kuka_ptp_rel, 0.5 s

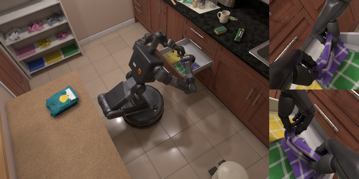R joints 75 28 -51 115 35 -77 31, 600 -35 596, 12 8 -99, 84 53 14, 0, tips 20 39 125, 22 56 127, 3 52 126, -12 46 121, -28 49 109. L joints 86 42 -64 123 39 -74 47, 578 78 609, 12 -7 -99, -88 45 -14, 0, tips 15 -44 122, 22 -58 125, 4 -55 124, -12 -51 122, -28 -53 109. Torso joints 20. Base. Camera -450 -1237 2229, 19 58 -80, 89 -44 -11

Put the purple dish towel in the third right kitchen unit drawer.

R: PTP_REL {A1 -1.93, A2 0.75, A3 -0.91, A4 1.54, A5 0.01, A6 -0.63, A7 0.23}
R: GRIP(0.0)
L: PTP_REL {A1 -1.27, A2 0.39, A3 -2.09, A4 1.68, A5 -0.99, A6 -0.70, A7 1.64}
